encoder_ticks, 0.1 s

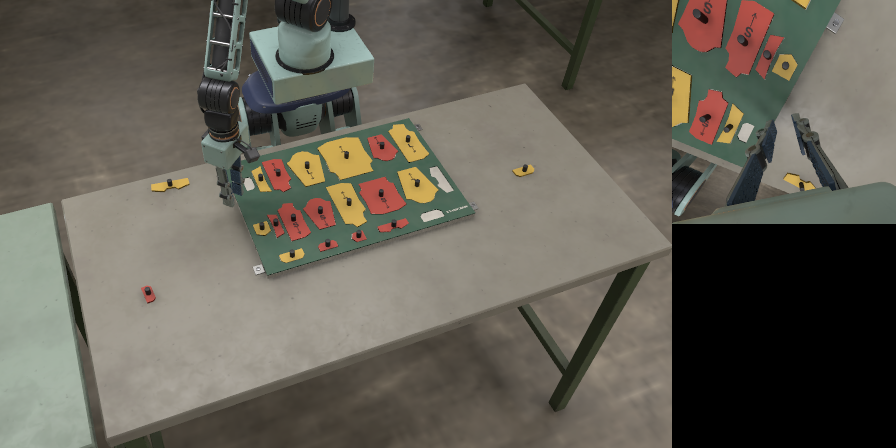R joints 51 27 9 120 -7 32 -81, 332 -281 58, 1 0 -100, 70 -72 1, 30. Torso joints 397. Base. Camera 1440 -466 1222, -61 24 -76, 35 94 2
2625,2358,2147,3419,1971,2416,1123,30,397,0,0,2048

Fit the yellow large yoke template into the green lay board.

2712,2361,2141,3412,1972,2425,1037,30,397,0,0,2048
